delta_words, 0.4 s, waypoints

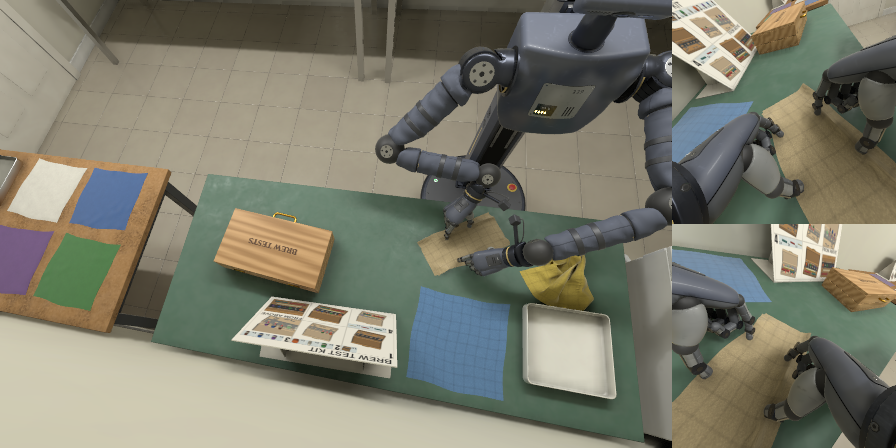R 307 1143 392, 14 95 -26, -89 0 -46, 51, tips 15 1 125, 15 92 126, 6 44 74, -10 40 66, -21 39 59. L 343 1143 301, -8 96 28, 96 0 26, 50, tips 15 -2 124, 15 -91 125, 6 -44 74, -10 -40 66, -22 -39 60. Base. Camera 1960, -9 93 35, 100 10 0

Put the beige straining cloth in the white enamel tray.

R right 1 down 2 near 1 close 9t500507500i500493500m500500498r500501498l500500498 L down 3 away 1 close 1t500500500i500500501m500500500r500500500l500500500 B500500500
